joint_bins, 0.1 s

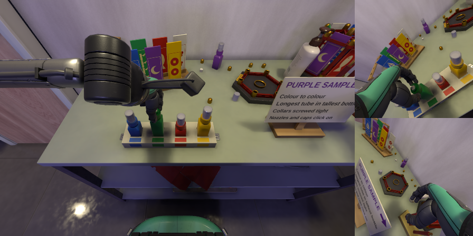R joints 79 65 -22 64 83 -98 -37, 539 -526 1049, -1 0 -100, 87 49 0, 38, tips 15 20 124, 23 73 125, 6 73 125, -10 40 66, -21 39 60. L joints 105 46 -88 137 58 -90 88, 418 60 927, 0 0 -100, -100 5 0, 24, tips 15 -27 125, 24 -67 125, 6 -66 126, -10 -40 66, -21 -39 60. Torso joints 185. Base. Head 0 40. Camera 169 0 1222, 62 0 -79, 0 -100 0

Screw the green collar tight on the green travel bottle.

128 128 128 128 128 128 128 102 128 128 128 128 128 128 128 128 128 128 128 128 128 128 128 125 139 130 129 133 149 95 24 128 123 127 127 126 127 128 131 127 128 128 128 128 128 128 128 128 128 128 128 128
